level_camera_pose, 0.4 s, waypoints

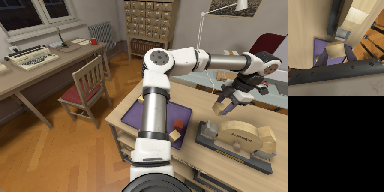R 358 408 358, -19 98 -1, 4 0 -100, 49. Base. Camera 617, 0 68 73, 100 0 0
R589602339481598499504500400049 B500500500

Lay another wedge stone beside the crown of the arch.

R610594323472596509467500405038
